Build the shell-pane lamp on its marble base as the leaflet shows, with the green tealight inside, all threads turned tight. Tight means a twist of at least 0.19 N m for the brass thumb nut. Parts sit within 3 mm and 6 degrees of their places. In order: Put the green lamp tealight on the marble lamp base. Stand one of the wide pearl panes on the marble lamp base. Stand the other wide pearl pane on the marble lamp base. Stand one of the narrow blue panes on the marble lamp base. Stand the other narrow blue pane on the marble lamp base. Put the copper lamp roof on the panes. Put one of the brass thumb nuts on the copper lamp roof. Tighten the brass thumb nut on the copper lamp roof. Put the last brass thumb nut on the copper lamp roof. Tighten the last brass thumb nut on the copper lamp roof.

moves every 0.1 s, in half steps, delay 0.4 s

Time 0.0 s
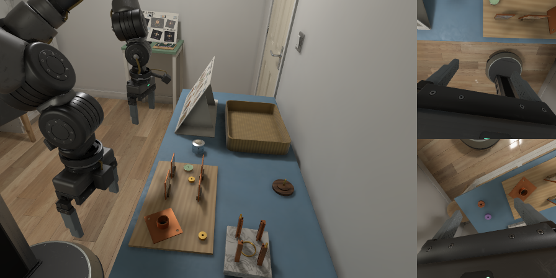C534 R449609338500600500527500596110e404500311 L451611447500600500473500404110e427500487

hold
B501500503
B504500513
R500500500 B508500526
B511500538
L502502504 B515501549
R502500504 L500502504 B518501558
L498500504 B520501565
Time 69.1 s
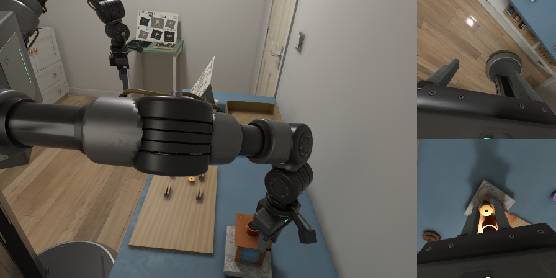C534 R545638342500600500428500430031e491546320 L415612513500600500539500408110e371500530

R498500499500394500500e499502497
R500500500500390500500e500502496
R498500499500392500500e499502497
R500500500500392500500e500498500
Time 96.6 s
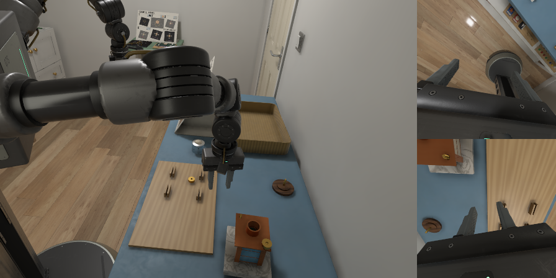C534 R516636389500600500402500478042e491537340 L415611513500600500539500408110e372500530

R452540574500410500500
R459542564503422499500
R468542553503438499500e488534547
R481540531500462500500e495540527
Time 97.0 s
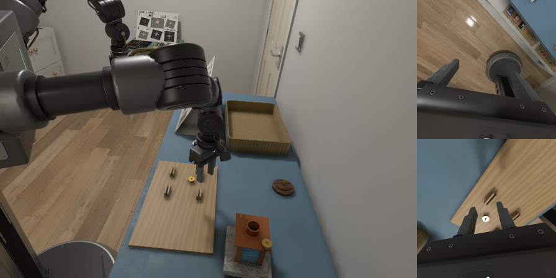C534 R506643406500600500439500421042e490540356 L415611513500600500539500408110e372500530

R489536514500480500500e493532519
R496522502e500516504
hold
hold
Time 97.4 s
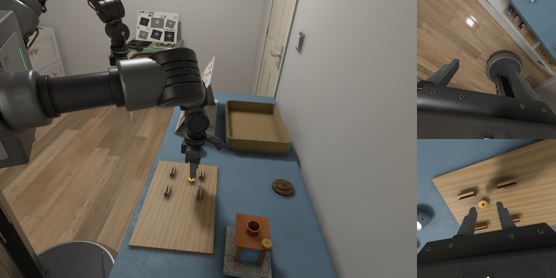C534 R497651420500600500492500400042e487547369 L415611513500600500539500408110e372500530

R500500500
R500502500
R500516500
R500530500
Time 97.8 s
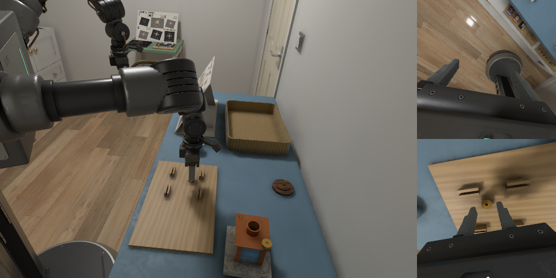C534 R496656422500600500501500400042e486551371 L415611513500600500539500408110e371500530

R498532499
R500526500
R500514500
hold
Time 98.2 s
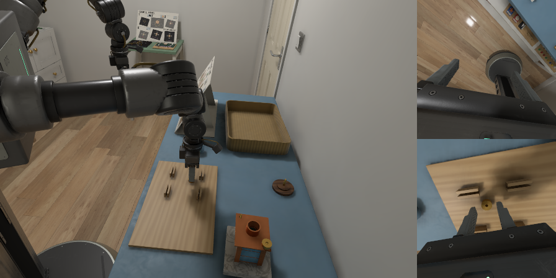C534 R496659422500600500501500400042e486552372 L415611513500600500539500408110e372500530

hold
R500500500500500500473
hold
hold
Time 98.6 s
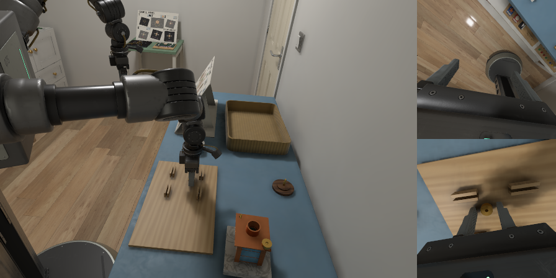C534 R496663422500600500501500400042e485557373 L415611513500600500539500408110e372500530

hold
hold
hold
hold
hold
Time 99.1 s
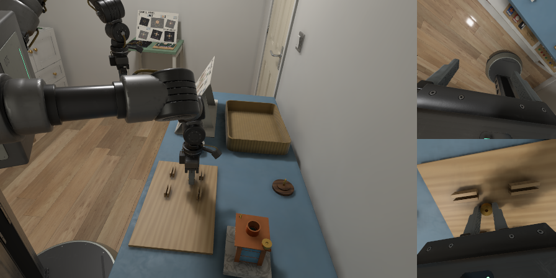C534 R496663422500600500501500400024e485557373 L415611513500600500539500408110e372500530

R502478497500496500500
R504454493500492500500
R514428478500476500500
R522416460500458500500
R533414443500438500500e514430438
R542424432499424502500e514446427
R547434423499414502500e511452425
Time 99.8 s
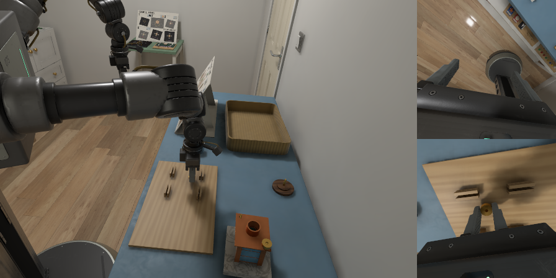C534 R496658421500600500504500400024e486553371 L415611513500600500539500408110e372500530

R553442417500408500500e509460421
R552452415500404500500e507474420
R553458413500400500500e505482423
R553466413498400499500e503492429
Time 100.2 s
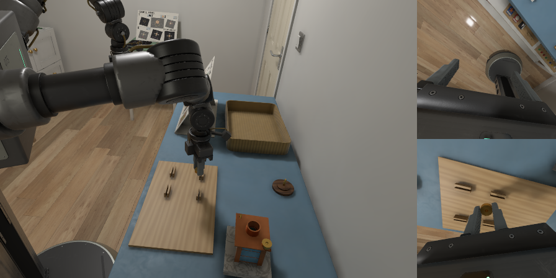C534 R502641410500600500545500411024e489539359 L415611513500600500539500408110e372500530

R555474414498400499500e502500436
R555484414500400500500e500504439
R552490415500402500500e497500447
R547500423498412499500e497498463
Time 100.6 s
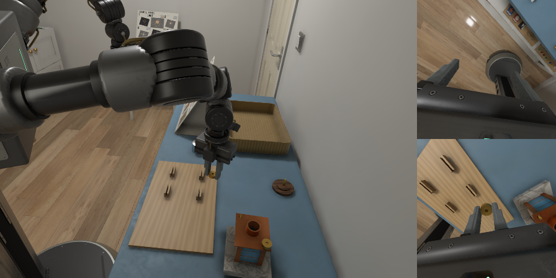C534 R514630392500600501592500460024e490532342 L415611513500600500539500408110e371500530

R540510435498426499500
R528522454500446500500
R517528475500468500500
R506526490
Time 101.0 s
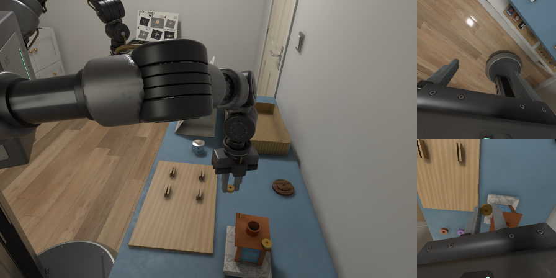C534 R525626374500600501595500531024e490532328 L415611513500600500539500408110e371500530

R501520498
R499510502
hold
R498500499
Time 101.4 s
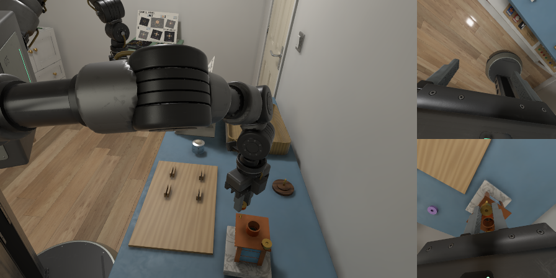C534 R531630363500600500575500566024e490534325 L415611513500600500539500408110e371500530

R498500499500498500500
R500500500
hold
hold
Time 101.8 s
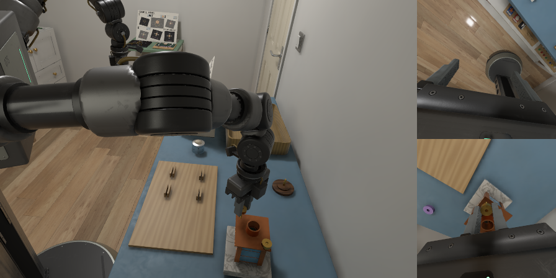C534 R531633363500600500574500567024e490536325 L415611513500600500539500408110e371500530

hold
hold
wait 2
R498506499
R499510497
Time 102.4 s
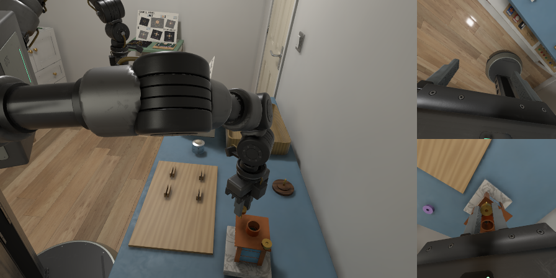C534 R531633363500600500573500568024e490536325 L415611513500600500539500408110e372500530

R499512497
R501510498
R500510500
R500510500
R500512500
R500510500
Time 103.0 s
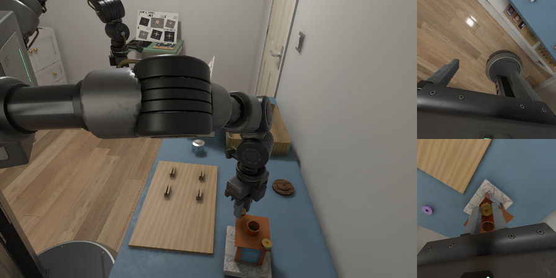C534 R531635363500600500573500568024e491537325 L415611513500600500539500408110e372500530

hold
hold
R498504499500512500500
R498504499500530500500
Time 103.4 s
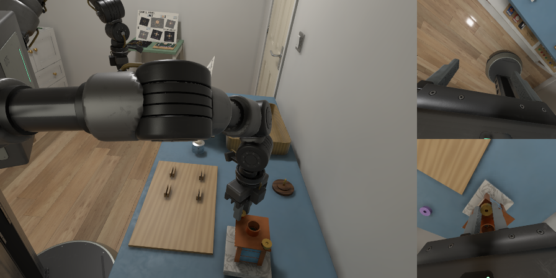C534 R531637363500600500573500568024e491538325 L415611513500600500539500408110e371500530

R498504499500562500500e503528488
R498504499500594500500
R498504499500610500500
R498504499500612500500
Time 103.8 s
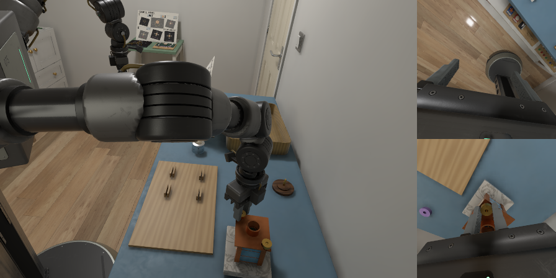C534 R531638363500600500575500566024e491539325 L415611513500600500539500408110e372500530

R498504499500612500500e501516498
R498504499500614500500
R498504499502614501500
R498504499502614501500e500514493
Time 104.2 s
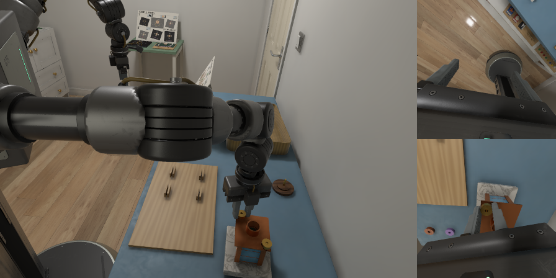C534 R532638363500600500599500512024e491544323 L415611513500600500539500408110e372500530

R498504499500614500500e500500500
R498504499499612502500
R498504499499612502500e501500498
R498504499500614500500
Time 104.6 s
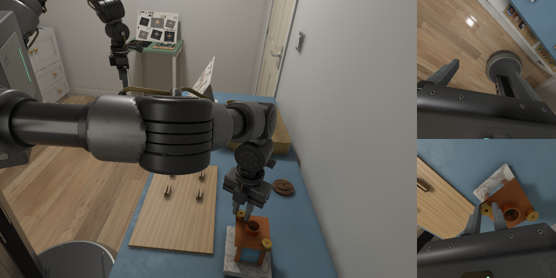C534 R532638363500600500576500436024e492547322 L415611513500600500539500408110e372500530

R498504499500614500500e500498500
R498504499502612501500
R498504499502612501500e499500497
R498504499502612501500e499498497
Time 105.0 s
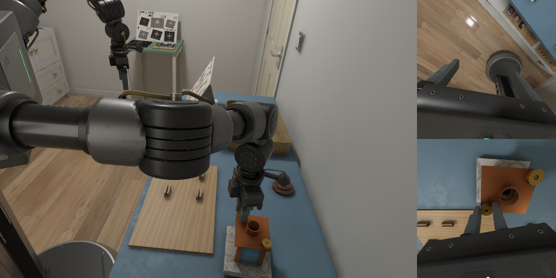C534 R532638363500600500505500400024e492548322 L415611513500600500539500408110e371500530

R498504499500614500500e500496500
R498504499499614502500
R498504499502614501500e500500500
R498504499502612501500
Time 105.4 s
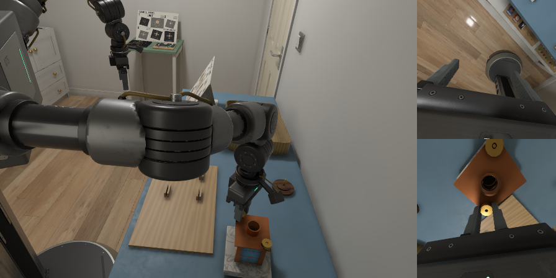C534 R532638363501600500430501428024e492548322 L415611513500600500539500408110e371500530

R498504499499612502500e501500503
R498504499499612502500e501502503
R498504499500612500500e500502500
R498504499502614501500e499500497
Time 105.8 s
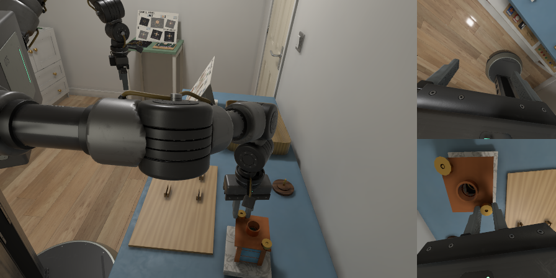C534 R532638363501600500400501503024e492548322 L415611513500600500539500408110e372500530

R498502499502612501500e499500497
R498502499500610500500
R498502499499586502500
R498502499502558501510
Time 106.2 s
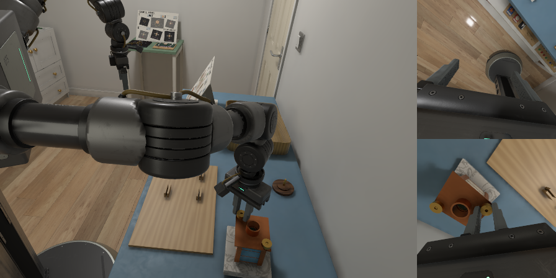C534 R532638363501600500433501575024e492548322 L415611513500600500539500408110e372500530

R498502499500520500507
R498502499500484500500e500492500
R500500500500442500500
R502500501500410500500
